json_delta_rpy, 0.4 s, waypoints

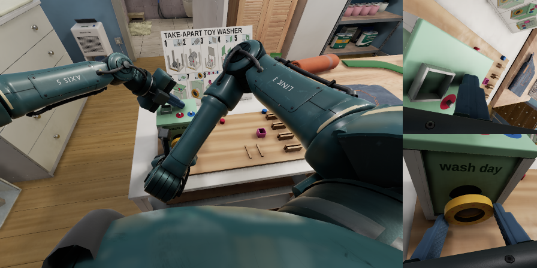R 418 -141 79, 70 -47 -53, -32 -88 35, 64. L 511 -188 172, -2 -68 -73, 1 -73 68, 0. Base. Head -29 49. Camera 96 -37 525, 58 -32 -75, -48 -88 0

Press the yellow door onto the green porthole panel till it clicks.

{"right": {"position": {"x": 11.0, "y": -2.7, "z": -0.9}, "rotation": {"roll": 0.4, "pitch": 0.0, "yaw": 0.2}, "grip": 0.49}, "left": {"position": {"x": 0.0, "y": -0.1, "z": -9.8}, "rotation": {"roll": 0.8, "pitch": 0.6, "yaw": 0.0}}, "base": {"forward": -0.2, "left": -0.1, "turn_left": 0.0}}
